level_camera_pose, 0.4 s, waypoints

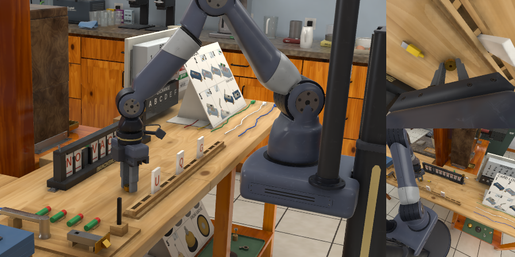R -143 572 1413, 0 100 0, 64 0 -77, 27. Base. Camera 1389, 1 28 96, 100 -5 0
R464643603500600500564500423027 B500500500

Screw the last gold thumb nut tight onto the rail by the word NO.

R464642603500600500564500423000
